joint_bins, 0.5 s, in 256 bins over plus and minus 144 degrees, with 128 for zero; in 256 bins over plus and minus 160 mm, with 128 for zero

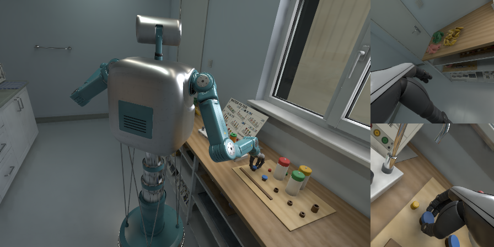R joints -30 27 28 101 17 -50 33, 254 -557 37, 0 0 -100, 71 -70 0, 26, tips 16 27 124, 24 68 125, 6 67 125. L joints -22 47 46 124 62 -83 1, 329 482 281, 0 0 -100, -100 0 0, 96, tips 15 12 123, 21 -106 124, 4 -106 125. Torso joints 429. Base. Camera -800 -471 741, 85 31 -43, 38 -92 8

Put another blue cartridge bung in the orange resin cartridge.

124 132 134 141 133 116 130 28 128 128 128 128 128 128 128 128 128 128 128 128 128 128 128 128 255 128 128 128 128 128 128 128 128 128 128 128 128 128
